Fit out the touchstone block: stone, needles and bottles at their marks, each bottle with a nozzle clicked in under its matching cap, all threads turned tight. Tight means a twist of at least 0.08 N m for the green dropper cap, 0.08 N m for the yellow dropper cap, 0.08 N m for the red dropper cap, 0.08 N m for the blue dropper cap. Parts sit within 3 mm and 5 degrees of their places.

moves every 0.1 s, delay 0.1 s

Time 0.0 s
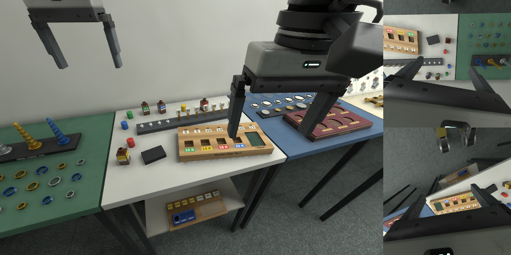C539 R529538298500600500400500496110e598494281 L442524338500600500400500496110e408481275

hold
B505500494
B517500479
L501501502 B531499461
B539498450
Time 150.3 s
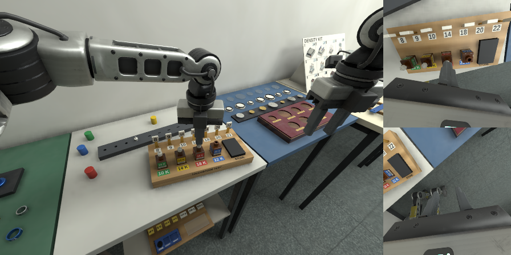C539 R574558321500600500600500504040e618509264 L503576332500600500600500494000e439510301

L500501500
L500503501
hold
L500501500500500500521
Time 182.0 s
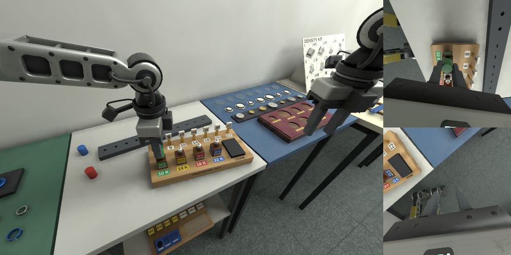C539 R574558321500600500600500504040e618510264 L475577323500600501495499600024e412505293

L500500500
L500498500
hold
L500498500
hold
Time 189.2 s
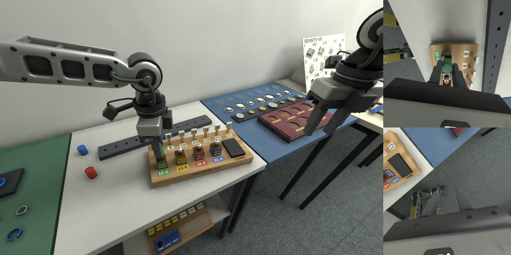C539 R574558321500600500600500504040e618510264 L475576324500600500495500600024e412505293

hold
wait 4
L501501499
L501503499
L501505499
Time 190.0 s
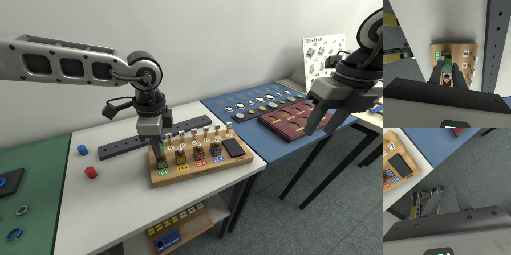C539 R574558321500600500600500504040e618510264 L475576324500600501495500600024e412505293

hold
hold
L500500500
L500498500
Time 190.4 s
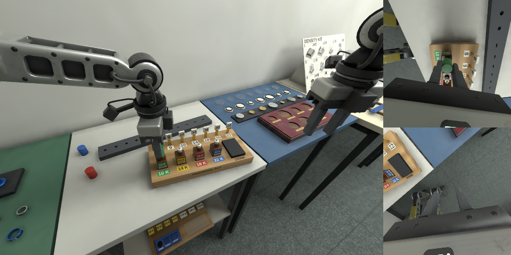C539 R574558321500600500600500504040e618510264 L475577324500600501495499600024e412505293

L500497500
hold
hold
hold
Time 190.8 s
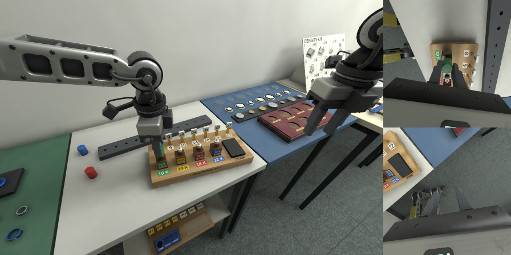C539 R574558321500600500600500504040e618510264 L475576324500600500495500600024e412505293

hold
hold
L499501499
L499503499
L500505499
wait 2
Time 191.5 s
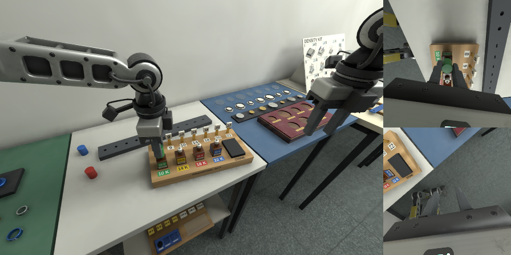C539 R574558321500600500600500504040e618510264 L475577324500600501495499600024e411505293

L500500500
L500498500e502496499
L500497500
hold
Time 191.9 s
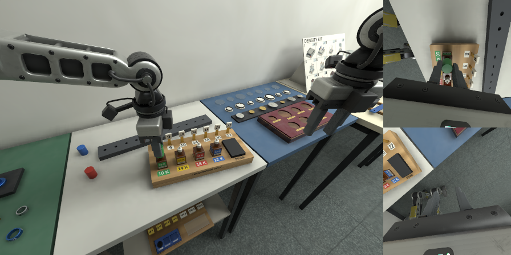C539 R574558321500600500600500504040e618509264 L475576323500600501495500600024e412504292

hold
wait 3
L500501500
L501503501
L501505501
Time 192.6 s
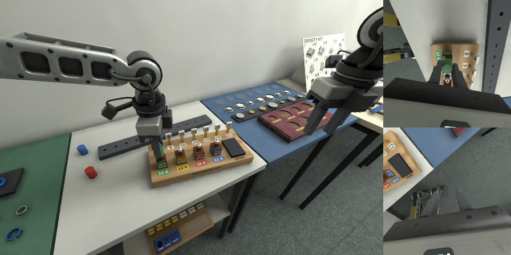C539 R574558321500600500600500504040e618509264 L475576324500600500495500600024e412504293

L500503500
hold
L500500500
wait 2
L500501500
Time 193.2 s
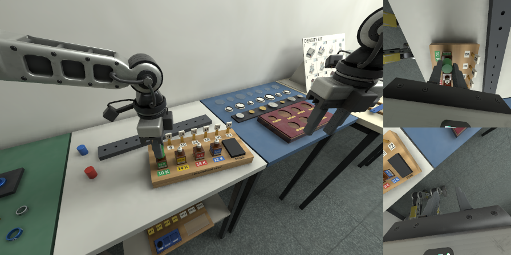C539 R574558321500600500600500504040e618509264 L475577324500600500495500600024e412504293

L500502500
L500503500
L500502500500503500500
L500501500500522500500
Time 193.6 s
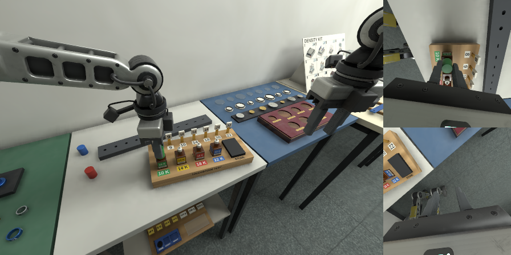C539 R574558321500600500600500504040e618509264 L475578324500600501497499600024e412505293

L500502500499543500500
L500502500500552500500
L500502499500554500500
L499502500500554500500
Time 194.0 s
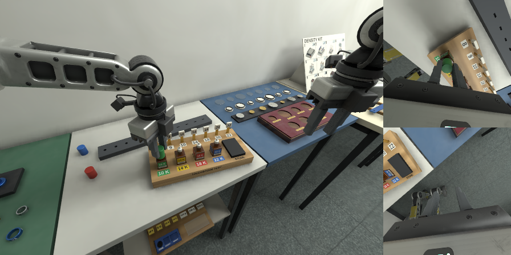C539 R574558321500600500600500504040e618510264 L475578324500600500564500577024e411508294

L499502500500554500500e499505501
L499502500500554501500
L499502500500554501500
L499502500500554500500
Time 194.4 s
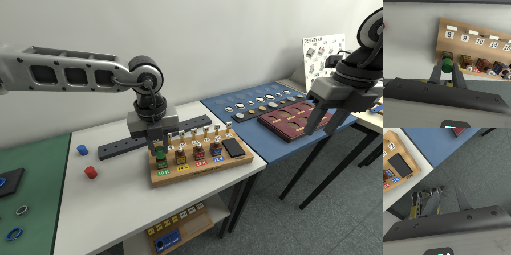C539 R574558321500600500600500504040e618510264 L475578324500600500600500506024e410511294

L499502500500554500500
L500502500500554500500
L500502500500553501500e500503501
L499502500500553500500
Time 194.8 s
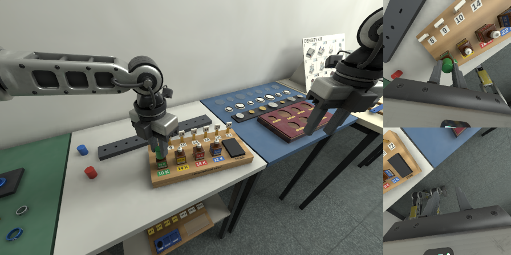C539 R574558321500600500600500504040e618510264 L475578324500600500573500432024e410514294

L499502500500554500500
L499502500500554500500
L499502500500554500500
L499502500500554500500
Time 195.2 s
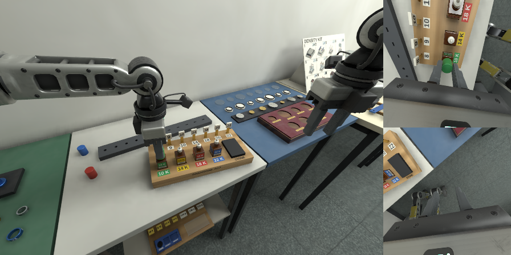C539 R574558321500600500600500504040e618510264 L475579324500600500500500400024e409516295

L500502500500554501500e499502500
L500502500500554501500
L499502500500554500500
L499502500500554500500
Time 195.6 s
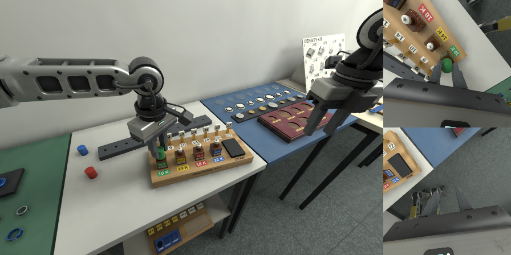C539 R574558321500600500600500504040e618510264 L475579324500600500427500432024e409518295

L500502500500554500500
L500502500500554500500e500501500
L500502500500554500500
L500502500500554500500
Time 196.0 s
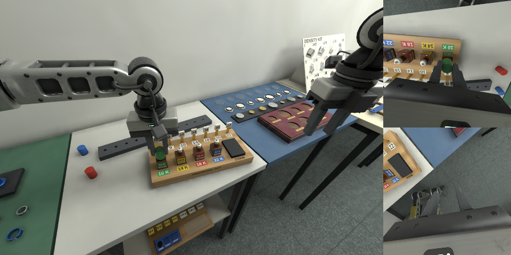C539 R574558321500600500600500504040e618510264 L475579324500600500400500507024e409519295

L500502500500554500500
L500502500500554500500
L500502500500550500500
L499502500500531500500
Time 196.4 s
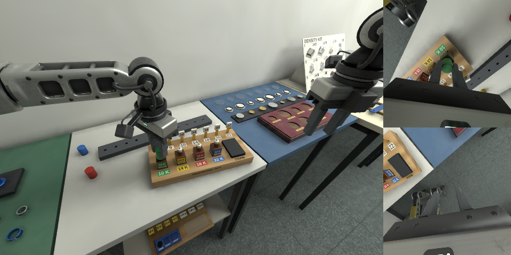C539 R574558321500600500600500504040e618510264 L475579324500600500435500576024e409521295

hold
hold
L500501500500500500500
L500501500500500500510
L500501500500500500507
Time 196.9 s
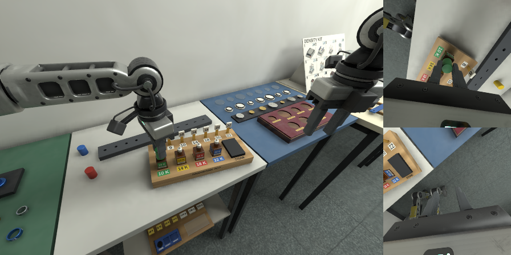C539 R574558321500600500600500504040e618510264 L475579324500600500443500582024e409521295

hold
hold
L500500500500496500500
L500500500500477500500e501496500
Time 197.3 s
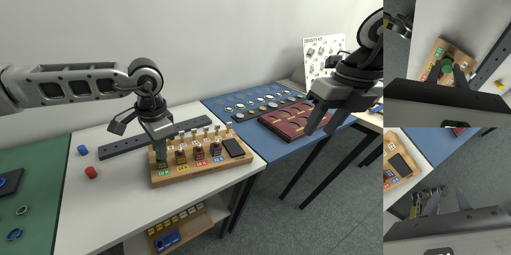C539 R574558321500600500600500504040e618510264 L475579324500600500442500582031e409521295

L500500500500456500500
L500500500500447500500
L500500500500446500500
L500500500500446500500e499495499
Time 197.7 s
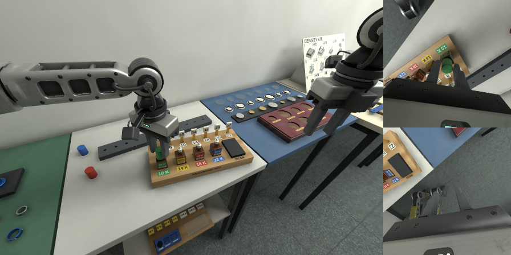C539 R574558321500600500600500504040e618510264 L475579324500600500405500530031e409520295

L500500500500446500500
L500500500500446500500
L500500500500446500500
L500500500500446500500e500494499
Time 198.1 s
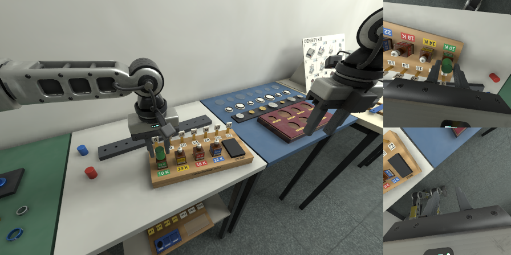C539 R574558321500600500600500504040e618510264 L475579323500600500413500451031e409518295

L500500500500445500500
L500499500500445500500
L500499500500446500500
L500500500501446500500
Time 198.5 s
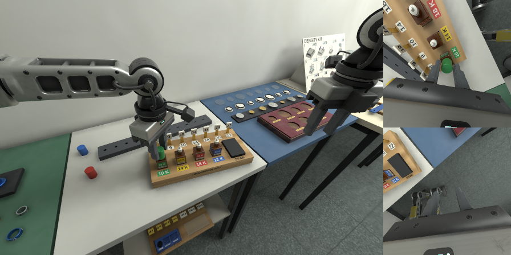C539 R574558321500600500600500504040e618510264 L475579324500600500478500402031e410516295

L500500500501446500500
L500500500500446500500e501493499
L500500500500446500500
L500500500500446500500
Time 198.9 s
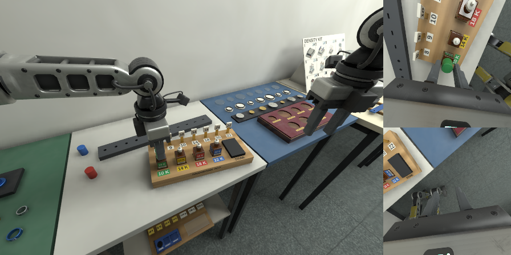C539 R574558321500600500600500504040e618510264 L475579324500600500556500417031e410514294

L500500500500449500500
L500500500500468500500
hold
hold
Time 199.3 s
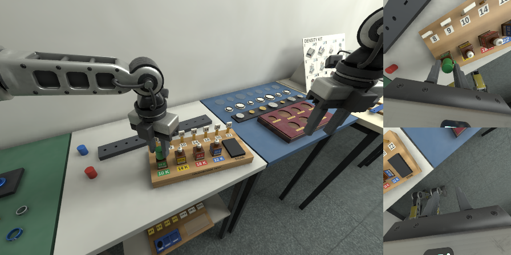C539 R574558321500600500600500504040e618509264 L475579324500600500593500463031e410513294

L500500500500500500490
hold
hold
hold
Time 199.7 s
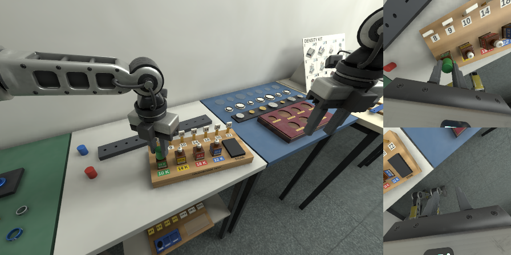C539 R574558321500600500600500504040e618509264 L475579324500600500593500463025e410513294

L500500500500504500496
L500500500500521500500
L500500500500540500500
L500500500500548499500e499502500
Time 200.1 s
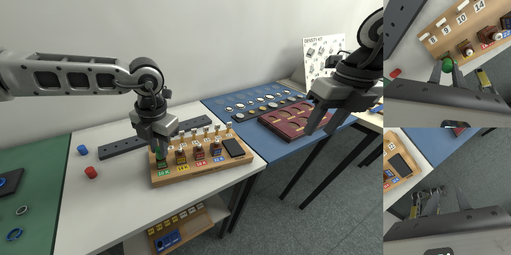C539 R574558321500600500600500504040e618510264 L475579324499600500577501436024e410514295

L500500500500549499500
L500500500500549500500
L500500500500549500500
L500500500500550500500
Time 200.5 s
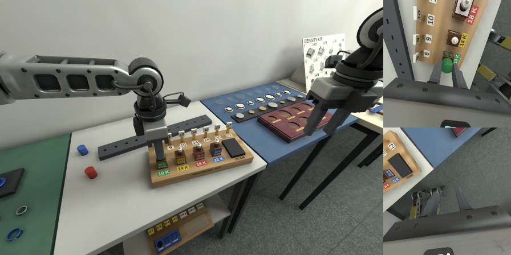C539 R574558321500600500600500504040e618510264 L475579324500600500513500401024e409516295

L500500499500550500500
L500500499499549500500
L500500500499549500500e502500501
L500501500500550500500
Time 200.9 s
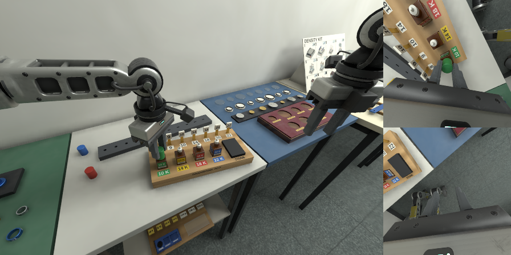C539 R574558321500600500600500504040e618510264 L475579324500600500442500419024e409517295

L500500499500550500500
L500500499499549500500
L500500500499549500500
L500500500500550500500
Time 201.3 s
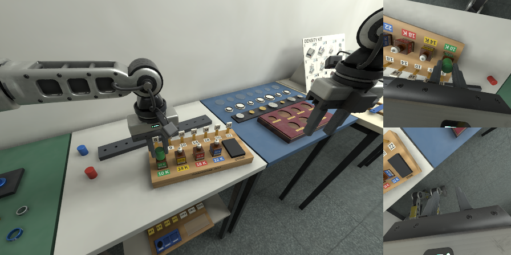C539 R574558321500600500600500504040e618510264 L475579324500600500402500481024e409519295

L500500500500550500500
L500500500500549500500e500500500
L500500500500549500500
L500500500500550501500
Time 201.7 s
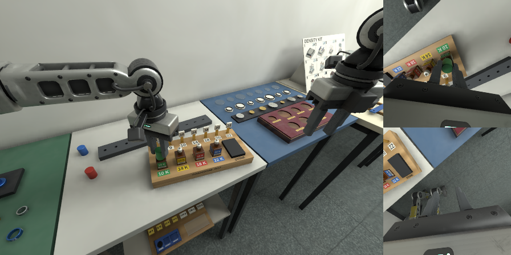C539 R574558321500600500600500504040e618510264 L475579324500600500415500553024e409520295

L500500500500546501500
L500500500500528500500
L500500500500510500500
hold
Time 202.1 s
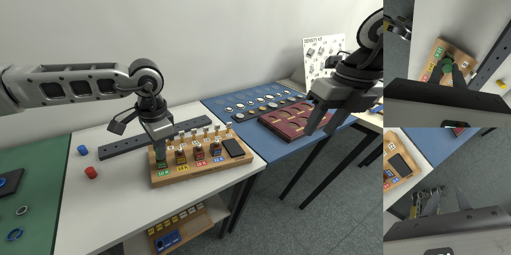C539 R574558321500600500600500504040e618510264 L475579324500600500447500585024e409521295

hold
L500500500500500500510
L500500500500500500507
L500500500500496500500
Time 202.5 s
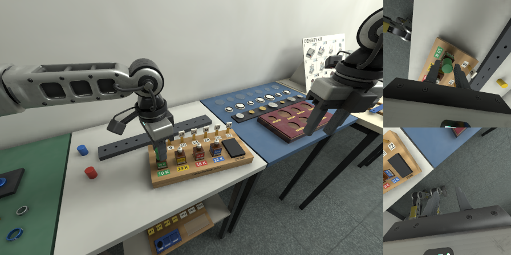C539 R574558321500600500600500504040e618510264 L475579324500600500447500585032e409521295

L500500500500479500500
L500500500500461500500
L500500500500452500500e499495499
L500500500500450500500
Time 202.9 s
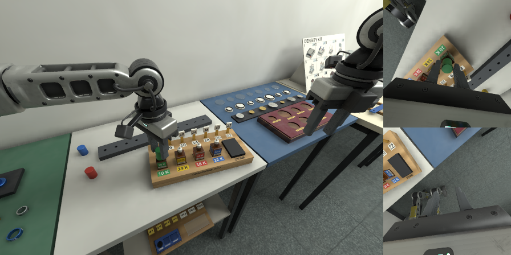C539 R574558321500600500600500504040e618510264 L475579324500600500413500549031e409520295

L500500499500451500500
L500500500500451500500
L499500500500450500500
L500500500500450500500e499496499
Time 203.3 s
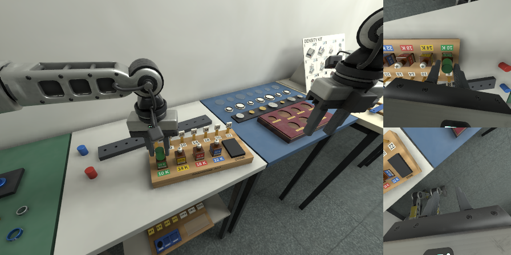C539 R574558321500600500600500504040e618510264 L475579324500600500403500476031e409519295

L500500500500451500500
L500500500500451500500
L500500500500450500500
L500500500500450500500e500494499
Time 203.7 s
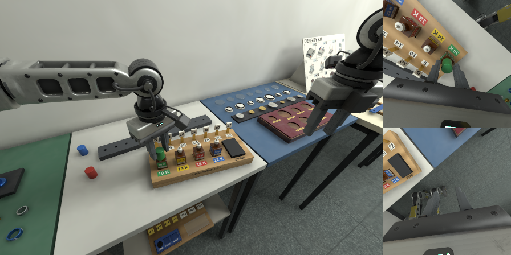C539 R574558321500600500600500504040e618510264 L475579324500600500446500416031e409518295

L500500500500451500500
L500500500500451500500
L500500500500451500500
L500500500500450500500
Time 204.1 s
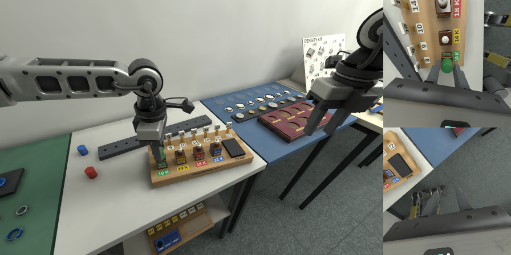C539 R574558321500600500600500504040e618510264 L475579324500600500518500402031e409516295

L500500500500450500500
L500500500500451500500e501493499
L500500500500451500500
L501500500500454500500
